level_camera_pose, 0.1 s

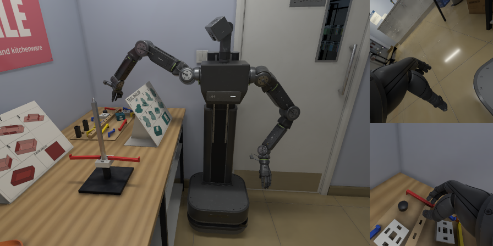R -521 467 1537, -40 92 1, 7 2 100, 23, tips 13 21 104, 20 57 106, 5 57 105, -8 34 55, -18 33 50. L 480 918 1158, 0 100 0, 10 0 100, 81, tips 13 10 103, 18 -89 104, 3 -90 105, -11 -90 102, -24 -88 86. Base. Camera 1386, -1 39 92, 100 2 0
R370617634460592501507502600023t500500500i500500500m500500500r500500500l500500500 L620729539500600500510500600081t500500500i500500500m500500500r500500500l500500500 B500500500

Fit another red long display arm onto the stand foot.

R360621645453588503508501600024i499500500
